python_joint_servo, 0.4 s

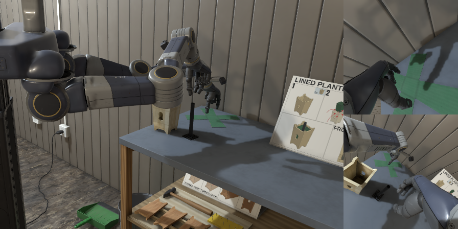R joints 2 97 -74 64 75 -74 23, 574 105 218, -1 0 -100, 78 63 -1, 30, tips 15 25 124, 24 69 125, 6 69 125, -10 40 66, -22 39 59. L joints 8 83 50 7 -68 -55 31, 765 380 45, -1 0 -100, -78 -63 1, 54, tips 15 0 125, 15 -94 126, 6 -44 74, -10 -40 66, -22 -40 59. Torso joints 502. Base. Camera 174 -1099 577, 24 91 -34, 97 -24 5
right.servo_j([0.039, 1.701, -1.285, 1.109, 1.314, -1.292, 0.407])
right.gripper.move(0.030)
right.move_thumb(0.015, 0.025, 0.124)
right.move_index(0.024, 0.069, 0.125)
right.move_middle(0.006, 0.069, 0.125)
right.move_ring(-0.010, 0.040, 0.066)
right.move_little(-0.022, 0.039, 0.059)
left.servo_j([0.136, 1.453, 0.877, 0.128, -1.187, -0.967, 0.549])
left.gripper.move(0.054)
left.move_thumb(0.015, 0.000, 0.125)
left.move_index(0.015, -0.094, 0.126)
left.move_middle(0.006, -0.044, 0.074)
left.move_ring(-0.010, -0.040, 0.066)
left.move_little(-0.022, -0.040, 0.059)
torso.move(0.502)
base.move(0.000, 0.000, 0.000)

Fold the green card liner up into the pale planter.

right.servo_j([-0.144, 1.660, -1.319, 0.883, 1.305, -1.197, 0.278])
right.move_thumb(0.015, 0.024, 0.125)
left.servo_j([0.142, 1.446, 0.871, 0.108, -1.193, -0.945, 0.568])
left.move_thumb(0.015, 0.001, 0.125)
left.move_index(0.016, -0.094, 0.126)
left.move_middle(0.006, -0.044, 0.075)
left.move_little(-0.021, -0.040, 0.059)
torso.move(0.501)
